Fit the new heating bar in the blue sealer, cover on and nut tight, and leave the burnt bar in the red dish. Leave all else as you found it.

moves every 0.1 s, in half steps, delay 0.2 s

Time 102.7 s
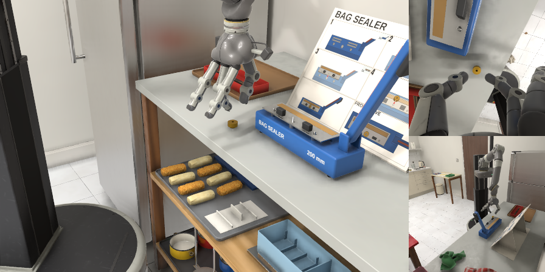C527 R521623527501600499429500430036t500469675i530623659m500529678r470625657e480470561

R498506502
R500500500
hold
hold
R500506498
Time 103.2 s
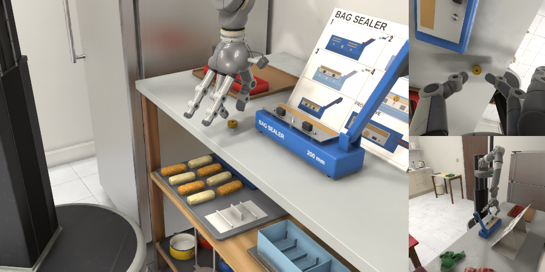C527 R520625528500600500429500430036t500469675i530623659m500529678r470625657e480472561

R500514498
R500526500
R502536500
R502532500
R500522500
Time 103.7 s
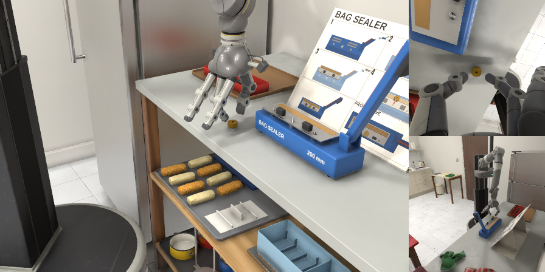C527 R520630527500600500429500430036t500469675i530623659m500529678r470625657e482477559

R500510500
hold
hold
Rt500503501i500502498m500496501
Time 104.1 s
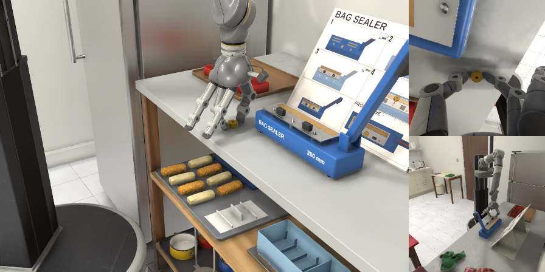C527 R521634527500600500429500430036t500469675i530623659m500529678r470625657e483479559

hold
Rt500504500m500495500
Rt500505500m500494499
Rt500505500m500494499
Rt500505500m500495500
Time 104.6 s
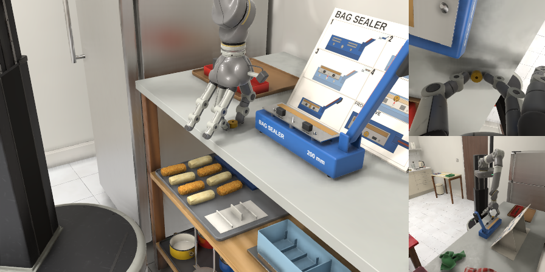C527 R521634527500600500429500430029t500472676i530622660m500524678r470625657e483479559

Rt500505500m500499500
Rt500503499i500502498m500495498r500499501
Rt500506497i500499501m500488495r500495504
Rt500510496i500495504m500481493r500493506
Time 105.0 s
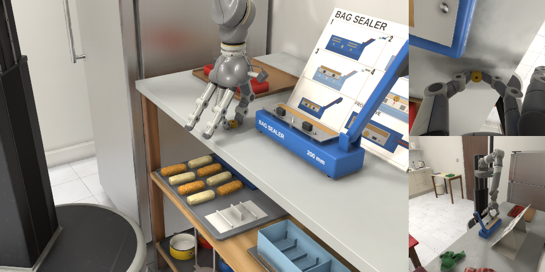C527 R521634527500600500429500430022t500476676i530622660m500522678r470625657e483479559

Ri500492506m500483493r500493506
Rt500511497i500491507m500483494r500492506
Rt500511496i500492506r500492506
Ri500492505r500492506
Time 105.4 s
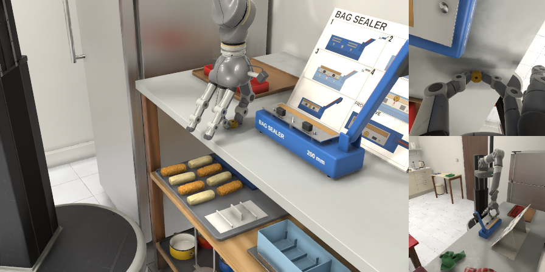C527 R521634527500600500429500430020t500477675i530615665m500519677r470618663e483479559

R500494500i500497502r500492505
R500486500500496500500i500498501r500493504
R500468500500488500500i500496502r500496502
R500442500500472500500i500496502r500495503
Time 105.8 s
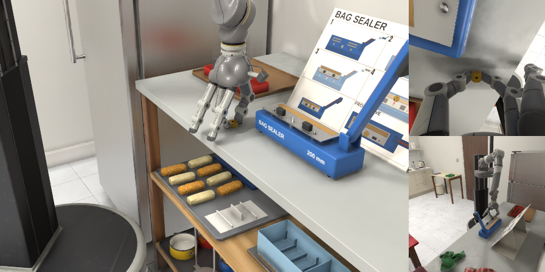C527 R521633527500600500429500429019t500477675i530608670m500520678r470607671e482478559

R500422498500454502500i500496502r500494503
R506410494500434502500i500495502
R515418489500418502500
R525448477500402502500i500495502r500496501
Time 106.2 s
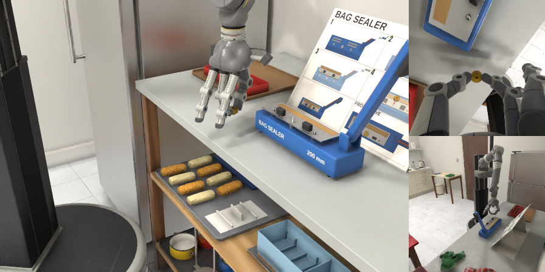C527 R521619527500600500451500413019t500477675i530603673m500520678r470600674e477465558

R534480470502394502500i500495502r500496501
R540494466502392502500
R540498466500392500500
R540498468500392500500
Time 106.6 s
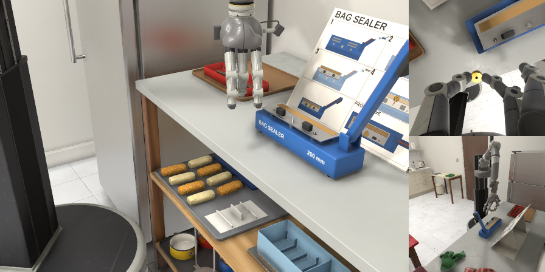C527 R527610522500600500526500403019t500477675i530596675m500520678r470595676e474462547

R540498468500394500500
R540498466500396498500
R538500466500398500500
R538498468500400500500
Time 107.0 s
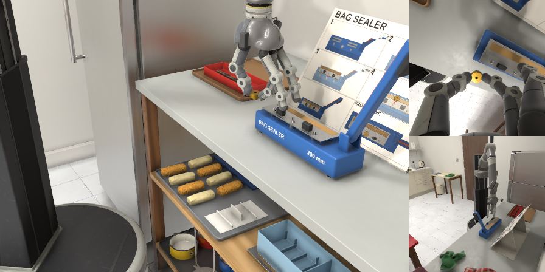C527 R536609515500600500589500455019t500477675i530595676m500520678r470595676e474467534

R536500470500402500500
R536500470500404498500
R536498472500406498500
R534498472500408500500
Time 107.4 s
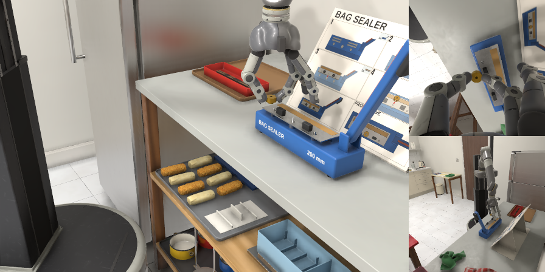C527 R544609507500600500595500531019t500477675i530595676m500520678r470595676e473475524

R531500474500410500500e498544466
R529502476500414498500e498542468
R523506479500418498500
R515512489498428498500
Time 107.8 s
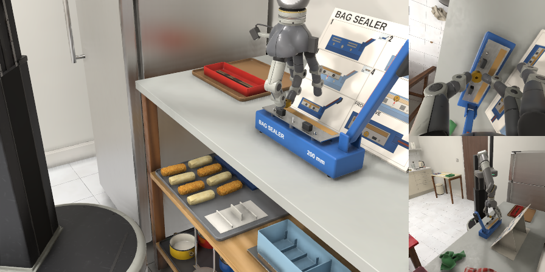C527 R552609501500600500551500586019t500477675i530595676m500520678r470595676e473484517

R508514494498446500500
R502512498500466500500
R500506502500486498500
hold
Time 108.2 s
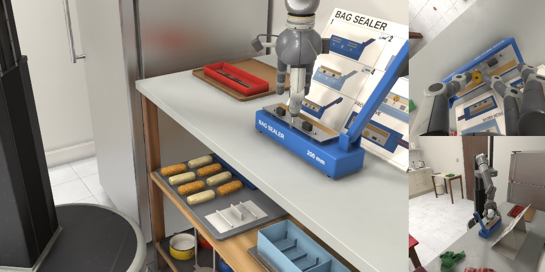C527 R555612499500600500505500600019t500477675i530595676m500520678r470595676e473490515

R500498502500500500500
hold
hold
hold
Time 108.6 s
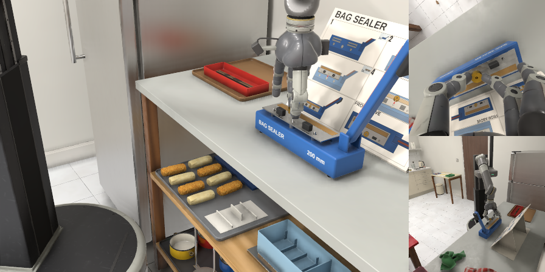C527 R555612499500600500501500600019t500477675i530595676m500520678r470595676e473490515

R498504500
R498508498500498500500
R500508498
R500508500
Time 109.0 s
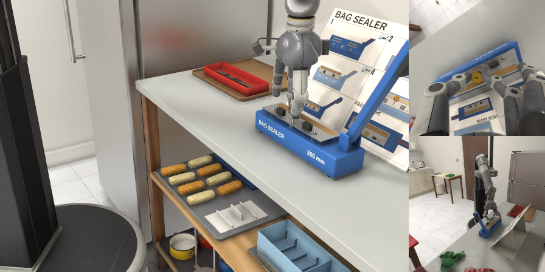C527 R555613499500600500501500600019t500477675i530595676m500520678r470595676e473490514

R500510502
R500510500
R500508498
R500506500
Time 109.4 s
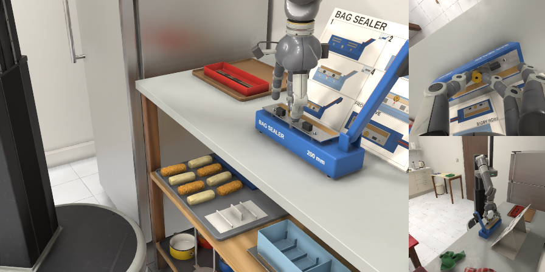C527 R555615499500600500500500600019t500477675i530595676m500520678r470595676e473492515

hold
hold
R500500500500520500500
R500500500500544500500
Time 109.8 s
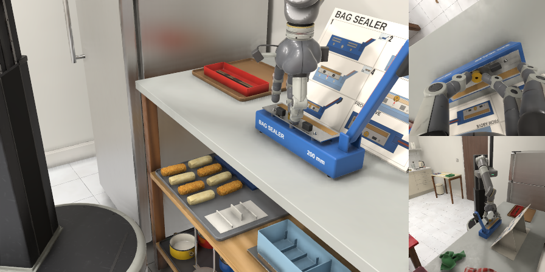C527 R555616499500600500500500600019t500477675i530595676m500520678r470595676e473493515

R500500500500570500500
R500500500500592500500
R500500500500600502500
R502500502500602502500
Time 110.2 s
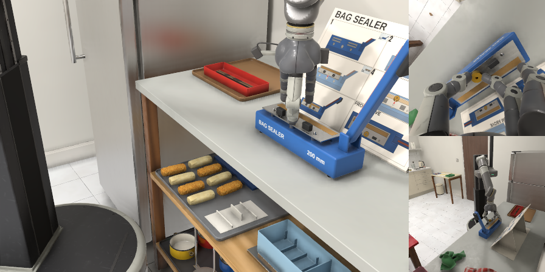C527 R555616499501600500541499591019t500477675i530595676m500520678r470595676e475491517

R502500502500602500500
R502500500500602500500
R502500500500602500500
R502500500500604500500
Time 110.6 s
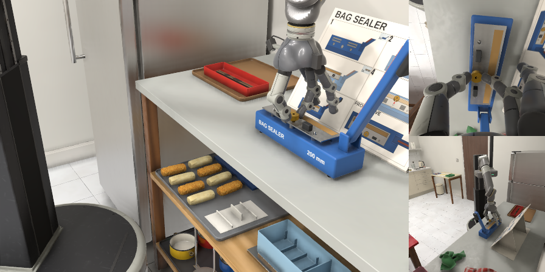C527 R555616499500600500594500534019t500477675i530595676m500519678r470595676e477491522

R502500500500604500500
R502500500500606500500e507500516
R502500500500606500500
R500500500500608500500
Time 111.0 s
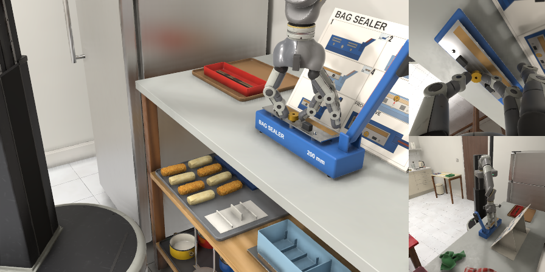C527 R555616499500600500589500455019t500476675i530595676m500519678r470595676e479491526

R502500500500608500500
R502500500500608500500
R502500502500608500500
R502500502500608500500
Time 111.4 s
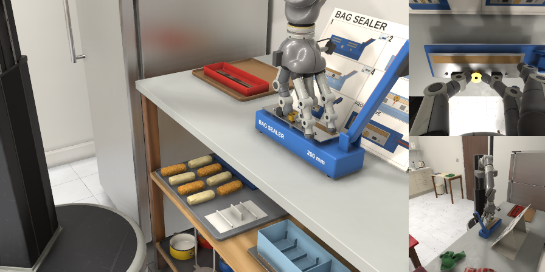C527 R555616498500600500526500403019t500476675i530595676m500519678r470595676e481491532

R502500502500606500500
R502500502500608500500
R502498502500608500500
R502498502500608500500
